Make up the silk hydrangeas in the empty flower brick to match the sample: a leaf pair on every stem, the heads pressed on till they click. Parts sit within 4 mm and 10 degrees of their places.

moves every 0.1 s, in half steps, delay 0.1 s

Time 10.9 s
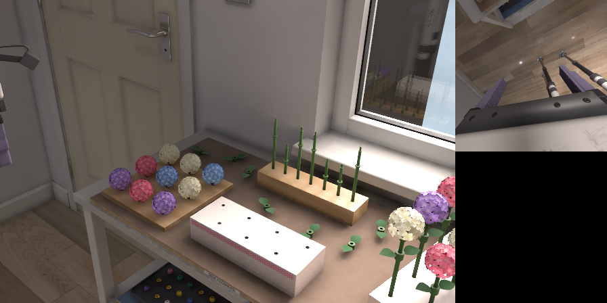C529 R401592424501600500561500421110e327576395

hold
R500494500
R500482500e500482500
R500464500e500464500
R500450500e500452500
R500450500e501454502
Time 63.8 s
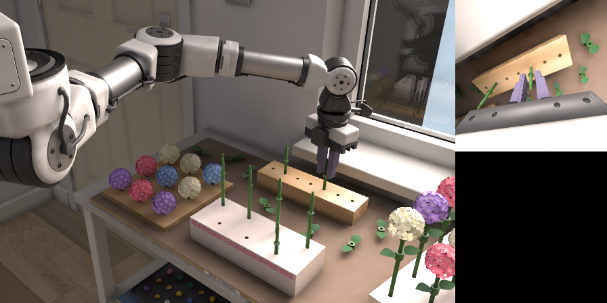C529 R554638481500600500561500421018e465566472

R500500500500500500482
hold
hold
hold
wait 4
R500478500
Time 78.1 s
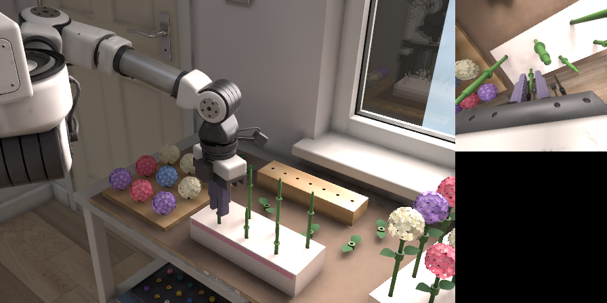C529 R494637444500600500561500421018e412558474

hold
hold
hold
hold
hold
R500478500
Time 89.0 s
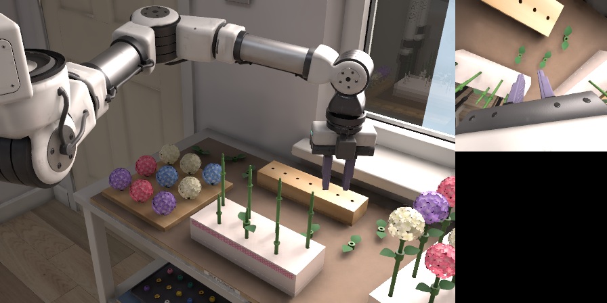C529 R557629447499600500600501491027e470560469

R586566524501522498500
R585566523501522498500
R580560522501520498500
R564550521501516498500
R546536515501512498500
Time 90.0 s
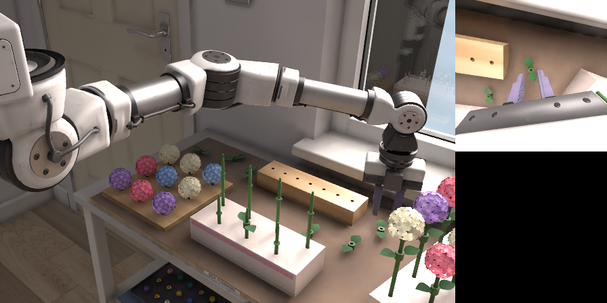C529 R581646454500600500596500471027e491573456

hold
R500514500500498500500
R498528499500496500500
R497538498500496500500
R497540498
R498536499500498500500
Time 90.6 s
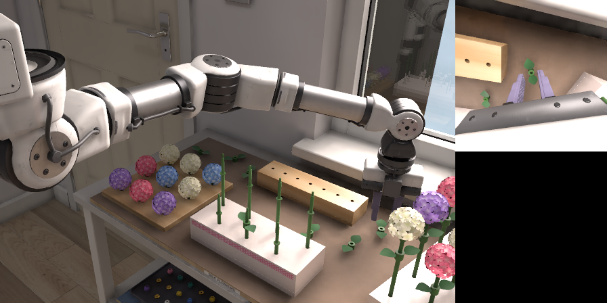C529 R580652454500600500596500473027e492576456

R500528500
R500516500
hold
hold
R501500498500500500482
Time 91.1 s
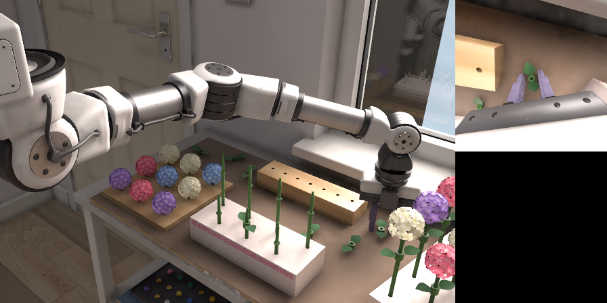C529 R580657454500600500597500474027e492579455

hold
R500500500
hold
hold
hold
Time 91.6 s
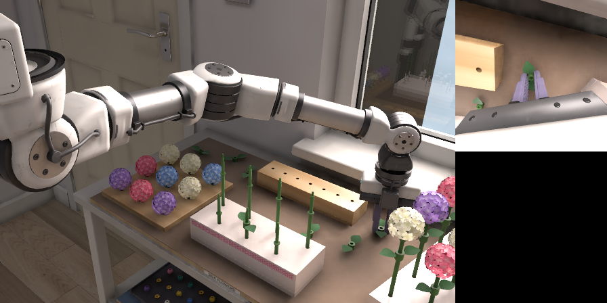C529 R580657454500600500597500474013e492579455

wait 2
R497480498
R491460496500498500500
R475442486500492500500
R457436478500486500500
R441428469500482500500
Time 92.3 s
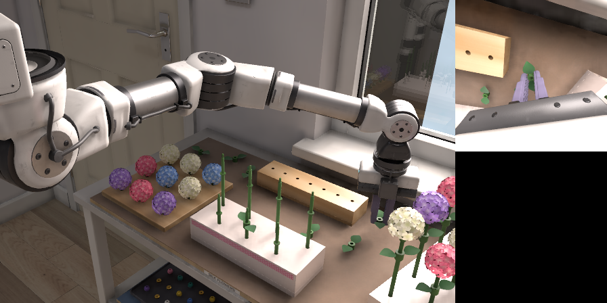C529 R575646451501600500598499479013e487572460

R433426465499480502500
R433424463499480502500
R435422464499480502500
R435422464499480502500
R433422465499480502500
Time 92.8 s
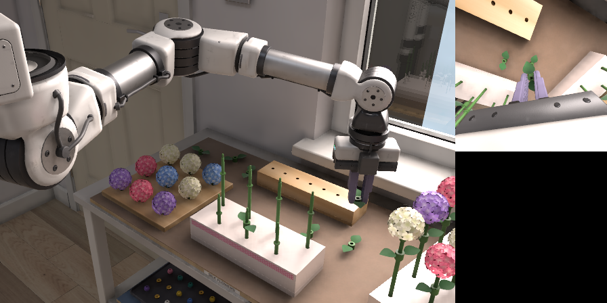C529 R559626442501600501600499496013e473558468

R435422464499480502500
R435422464499480502500
R429432462499478502500e446462512
R422446457498476499500
R413474453500474500500
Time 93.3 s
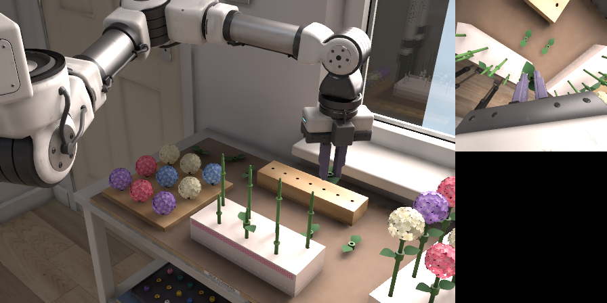C529 R538608431501600501598499517013e459547471

R411502452499474502500
R418536456499476502500
R430558463497478500500
R455560474497486500500
R480548487
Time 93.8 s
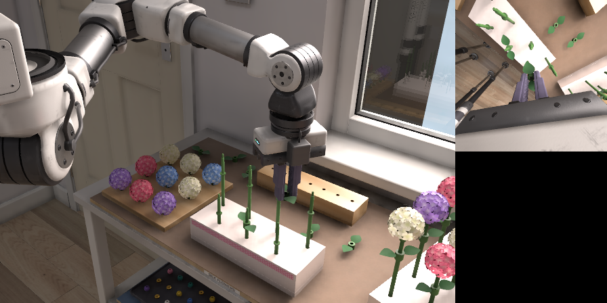C529 R522617422500600500594500534013e448547474

R494528495500498500500
hold
hold
hold
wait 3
R500514500
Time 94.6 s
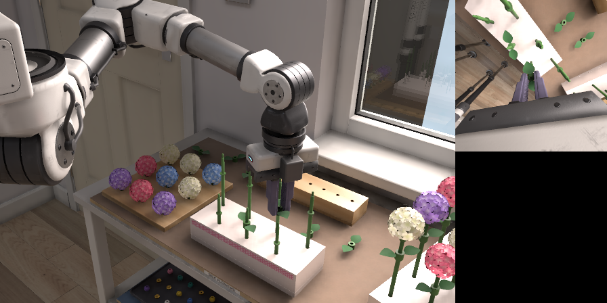C529 R521621422500600500594500535013e449549474

R498528499
R498530499
R501522498
R500516500
R500512500
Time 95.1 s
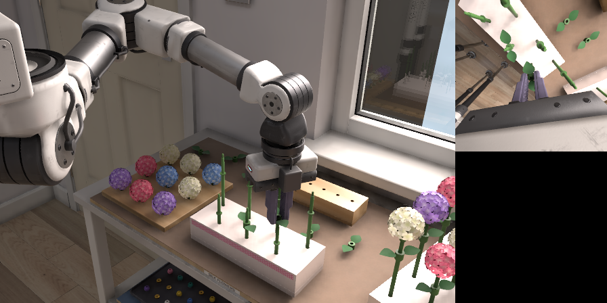C529 R521627422500600500594500535013e450551474

R500508500
hold
hold
hold
R500520500
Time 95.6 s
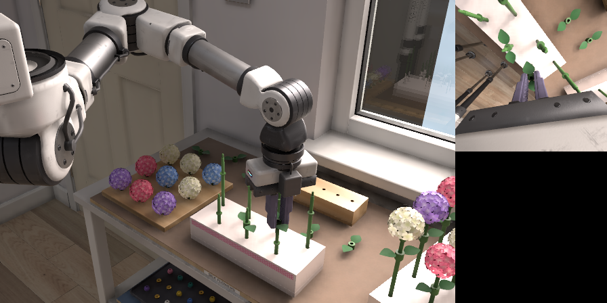C529 R521628422500600500594500535013e450552474

R500540500
R498548499
R498542499500500500511
R500526500
R500510500
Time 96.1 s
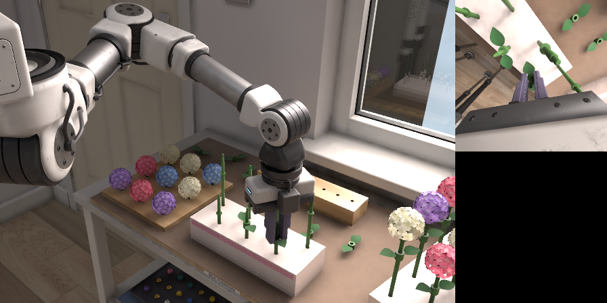C529 R521637422500600500594500535013e452557475

hold
hold
hold
hold
hold
R502476501
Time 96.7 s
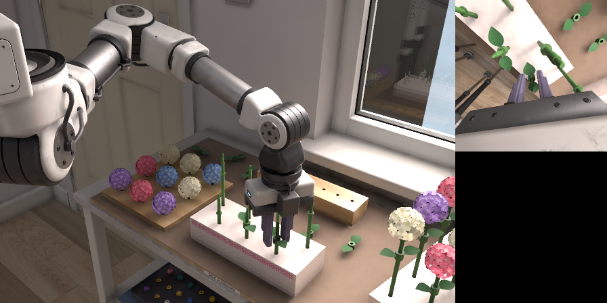C529 R521637422500600500594500535024e452557475

R502448501500500500503
R498416506
R495400514500498500500
R491396533500496500500
R482406554499492502500
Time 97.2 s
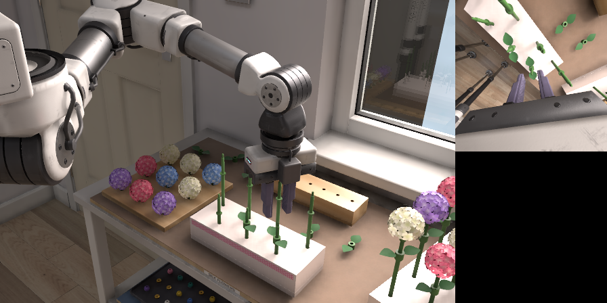C529 R520617425501600500593499536027e445546474

R472434579499490502500
R466466597500488500500
R463490607500486500500
R460502610502486501500
R462516609502486501500
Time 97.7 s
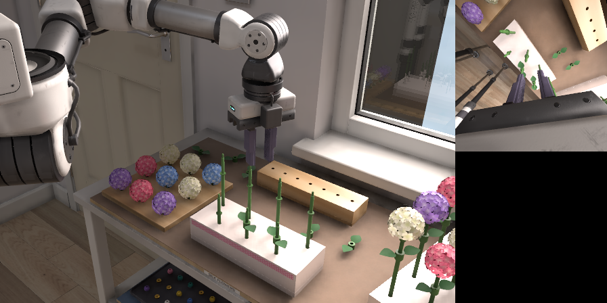C529 R510608452500600500588500547027e425545474

R463528607500488500500
R464536605500488500500
R464540603500488500500
R465542601502488501500
R463544600502486501500
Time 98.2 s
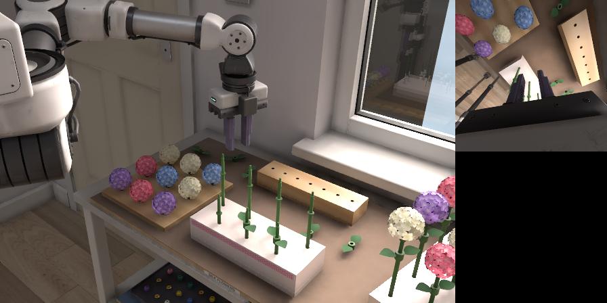C529 R501618479500600500583500556027e412551473

R462544601502486501500
R464542603500488500500
R465542601500488500500
R465542601503488500500
R465542601503488500500
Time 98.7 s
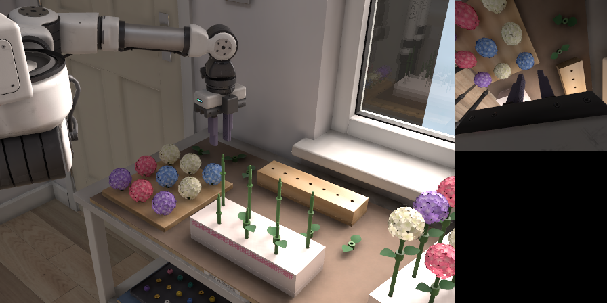C529 R491629505500600500576500565027e408559473

R464540603500488500500
R464540603500486500500
R465538604503486500500
R466538602503488500500
R467538595502488501500
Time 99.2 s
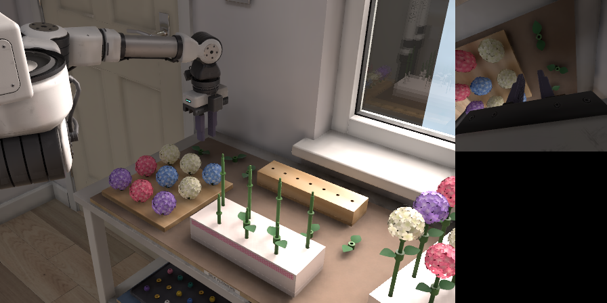C529 R482639531500600499568500574027e411566475

R477542568
R490542537502496501500
R498528513
hold
R500500500501500498500
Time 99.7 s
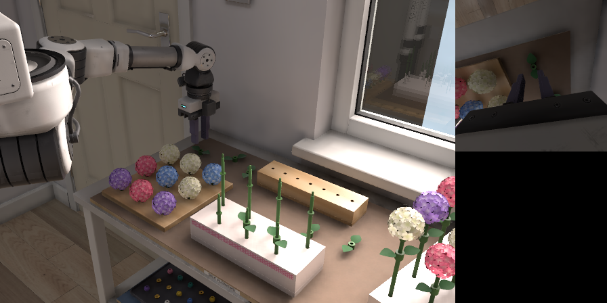C529 R479646539500600500565500576027e416572476

hold
hold
hold
R502512504
R501526508500498500500
R501538508
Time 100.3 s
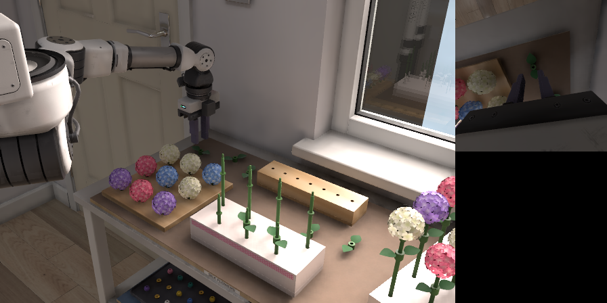C529 R479649539500600500565500576027e417573476

R501538508
R499534504
R500528500
R500516500
hold
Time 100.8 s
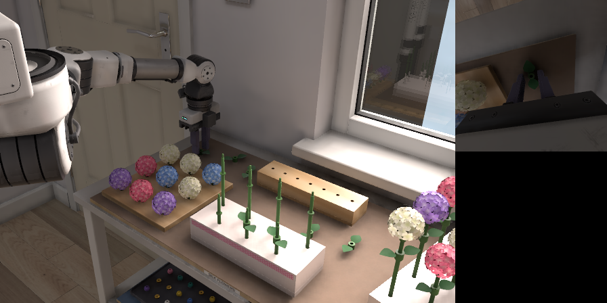C529 R479657540500600500565500576027e419577476

hold
R500500500500500500482
hold
hold
hold
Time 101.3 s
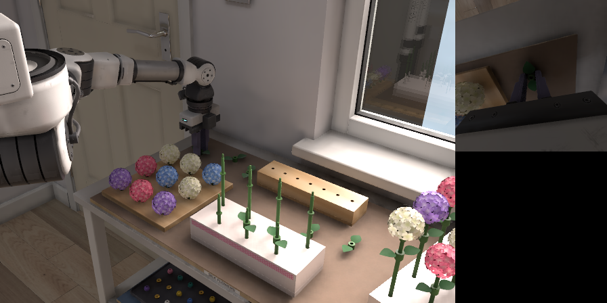C529 R479657540500600500565500576013e419577476

hold
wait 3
R501480496
R501460488
R505444466500504500500
R509442442500510500500e458466493
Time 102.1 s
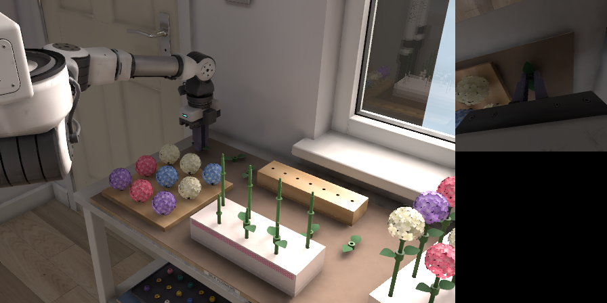C529 R480650537500600500565500576013e416573476

R512440424500512500500e450468490
R512440414498514499500e454464488
R512442410497514500500e458458486
R515444406497514500500e467462488
R515446406499514502500
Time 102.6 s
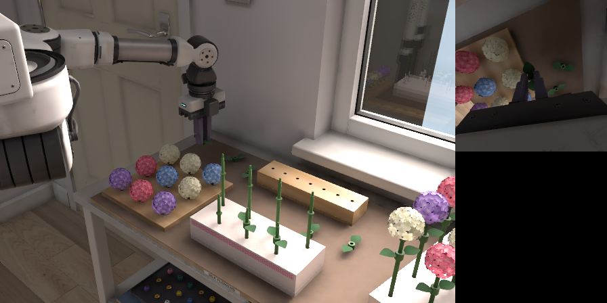C529 R483635516500600501574499567013e404563473

R513446405499514502500
R513446405498514499500
R516448405498514499500
R516448405497516500500
R516448405497516500500
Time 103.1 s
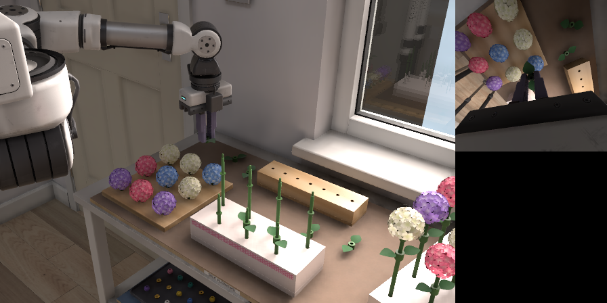C529 R487620489500600500583500556013e400554470

R515448406498514499500
R513450405500514500500
R516454402499516502500
R516464398497516500500
R516480398497516500500
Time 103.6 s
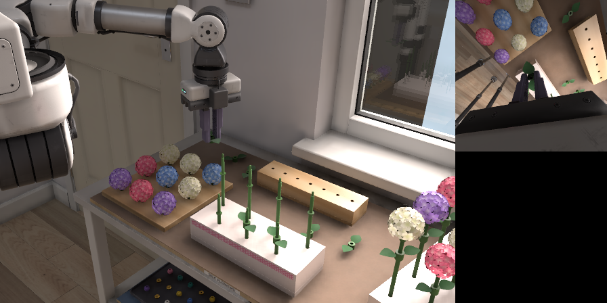C529 R491609466500600500589500545013e401546469

R516500398498516499500
R515530409500514500500
R512556424500512500500
R506562452
R504550475498504499500
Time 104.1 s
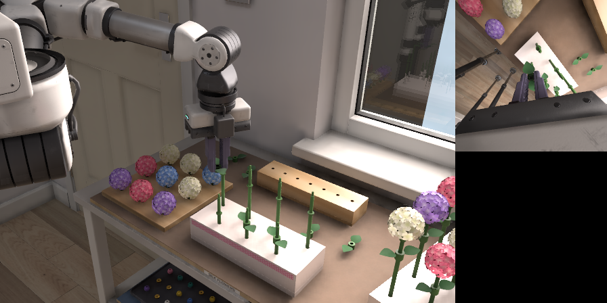C529 R494619445500600501594500535013e409547472

R502528491
hold
hold
hold
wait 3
R500514503
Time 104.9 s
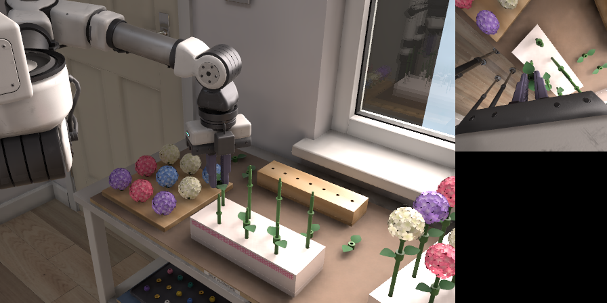C529 R494621444500600500594500534013e410549472

R499526504
R499528504
R500522503
R500518500
R500514500
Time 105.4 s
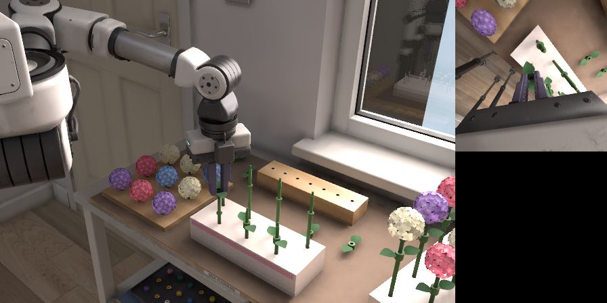C529 R494627445500600500594500534013e410552473

hold
hold
hold
R500520500
R500540500
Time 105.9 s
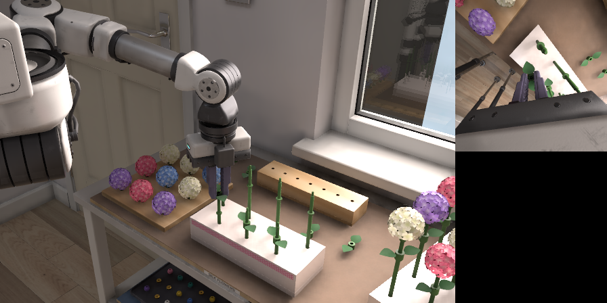C529 R494630445500600500594500534013e410553473

R501548498
R501542498500500500511
R498526499
hold
hold
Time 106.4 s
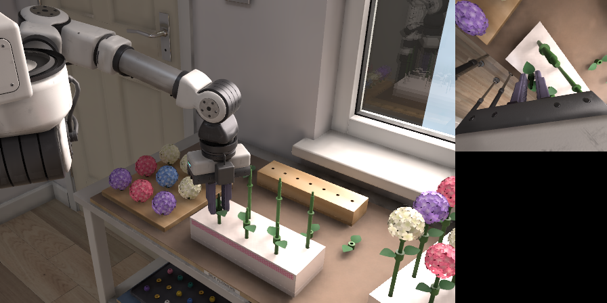C529 R494637445500600500594500534024e412557474

hold
R500500500
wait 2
R502476501
R503450502500498500503
R507426510500488500500
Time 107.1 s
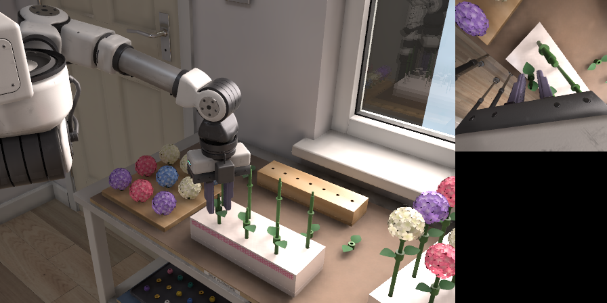C529 R494631445500600500593500535024e411555474

R516422522500474500500
R531450538500452500500
R543486552500434500500
R549510559500426500500
R550516560500424500500
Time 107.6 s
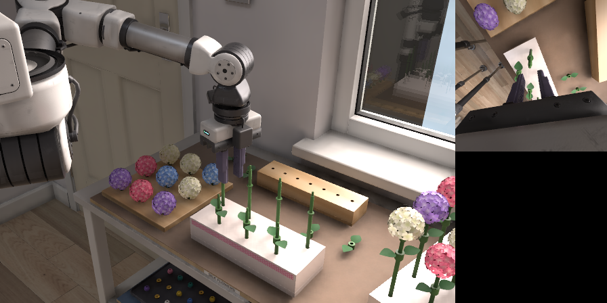C529 R503623455500600500570500572027e416549474

R552518551503424500500
R554520538503424500500
R558524516503426500500
R564530495501424498500e567518507
R567534480501424498500
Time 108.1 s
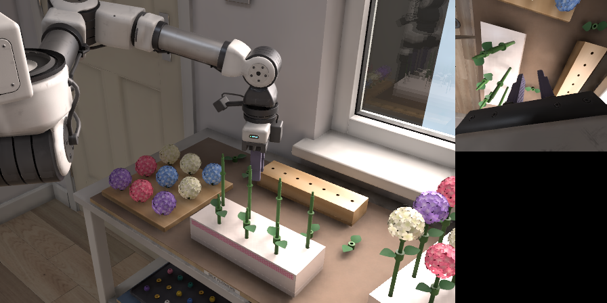C529 R519630462500600500502500600027e430551476

R569536471501424498500
R569536467501424498500
R571536465501424498500
R571536465501424498500
R565538469501428498500
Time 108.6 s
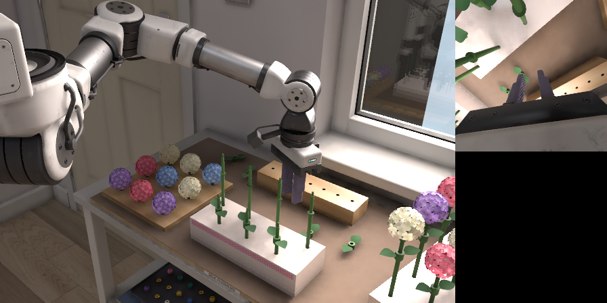C529 R535638454500600500444500583027e451556475

R547542477501448498500
R527544487500470500500
R512528494500488500500
R504510498
hold
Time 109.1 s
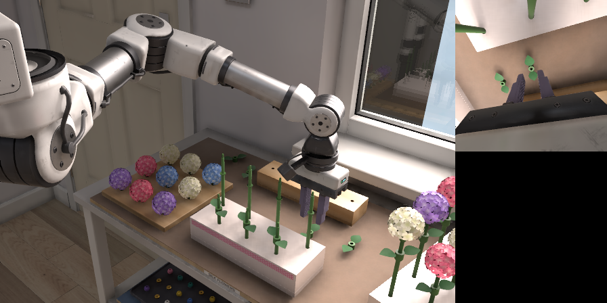C529 R543646451500600500424500565027e460561473

hold
hold
R500514500
R500528500
R498538499500498500500
R498536499
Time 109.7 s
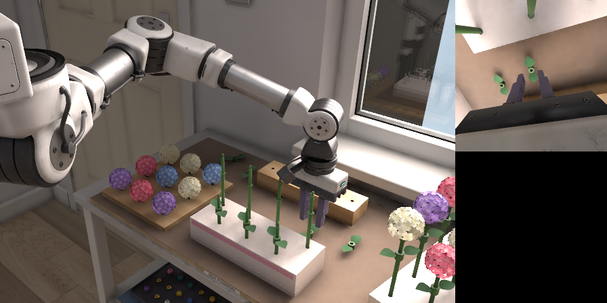C529 R542650451500600500424500566027e460563473

R500534500
R500528500
R500516500
hold
R500500500
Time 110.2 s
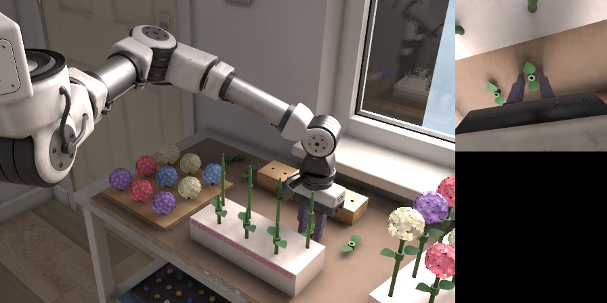C529 R542657451500600500424500565027e461567473

R500500500500500500482
hold
hold
hold
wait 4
R500476500
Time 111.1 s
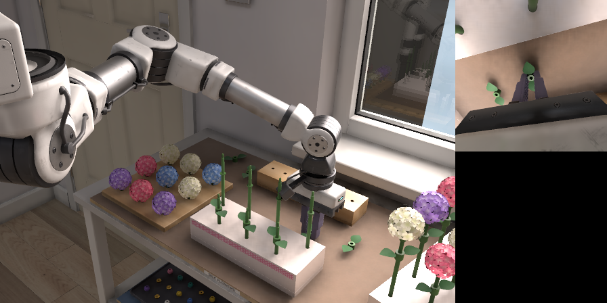C529 R542657451500600500424500565013e461567473

R498446499500496500500
R491414496500488500500
R484396491500476500500
R476388485500462500500
R470390477500452500500
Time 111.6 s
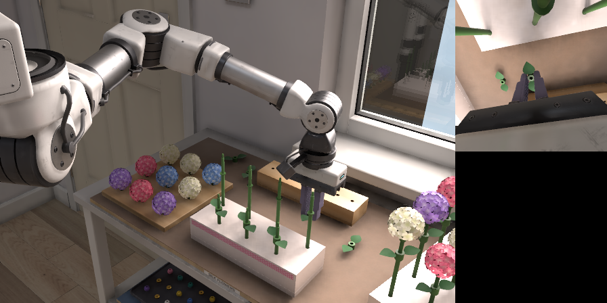C529 R539635449500600500415500552013e456554473

R462392474500442500500
R459394472499436502500e459438492
R460396470499434502500e458462496
R458400469500432500500e459484502
R457422471500430500500e460492503
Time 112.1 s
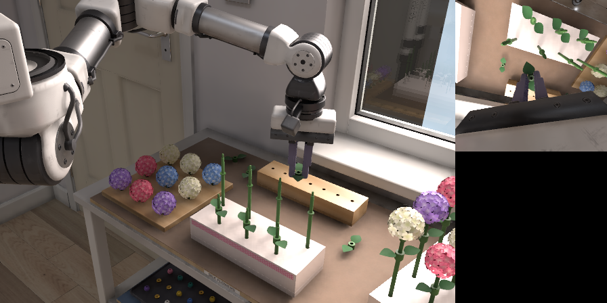C529 R529608441500600500400500499013e445541472

R459452472500434500500e467482498
R472498481499454502500e481492498
R487530490499478502500
R497532498
hold
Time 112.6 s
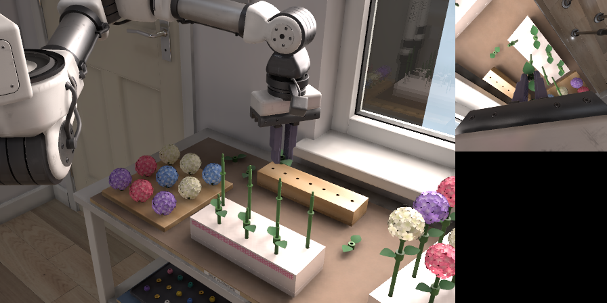C529 R523606437499600500406499465013e440540472

R500502500
hold
hold
hold
hold
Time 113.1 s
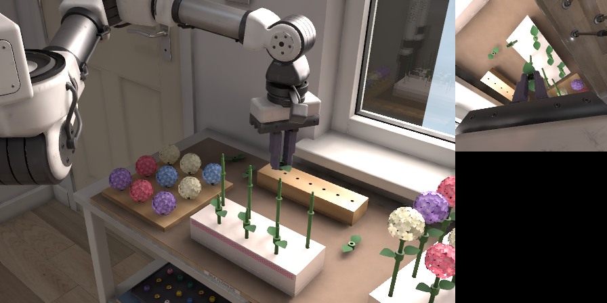C529 R523607437500600500406500466013e440540472

R501514498
R501528496
R501530496
R500522497
R500516500
R500514500
